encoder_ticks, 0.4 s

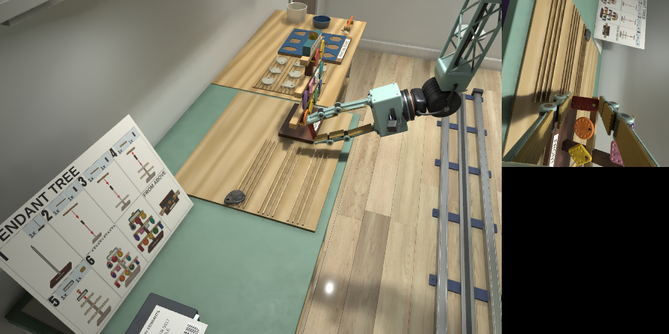R joints 37 52 122 113 65 -78, 815 -239 956, 82 43 -39, 39 8 92, 60. Torso joints 160. Base. Camera 479 644 1656, 40 -61 -68, -84 -55 0
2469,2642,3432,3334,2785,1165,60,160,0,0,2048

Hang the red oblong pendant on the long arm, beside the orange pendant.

2463,2645,3426,3338,2782,1168,56,160,0,0,2048
